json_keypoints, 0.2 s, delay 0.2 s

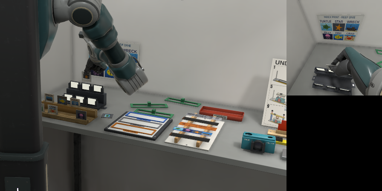R 655 -108 149, 28 53 -80, 86 -51 -4, 0, tips 15 38 124, 17 50 125, 6 45 63, -10 43 56, -22 41 51. Base. Camera -1188 -323 651, 95 -2 -31, -1 -100 4
{"arm": {"points": [621.3, -172.0, 244.9, 646.1, -103.1, 149.3, 663.3, -113.3, 148.5], "thumb": [15.2, 37.7, 124.3], "index": [16.8, 50.2, 125.1], "middle": [6.3, 44.8, 62.8], "ring": [-9.9, 42.7, 56.0], "little": [-21.7, 41.5, 51.0]}, "base": [0.0, 0.0, 0.000]}

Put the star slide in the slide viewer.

{"arm": {"points": [621.9, -171.4, 240.9, 644.9, -101.4, 145.7, 662.3, -111.5, 144.6], "thumb": [17.8, 51.6, 119.4], "index": [17.8, 45.1, 122.1], "middle": [6.3, 44.9, 62.7], "ring": [-10.0, 42.9, 55.9], "little": [-21.3, 41.5, 50.9]}}
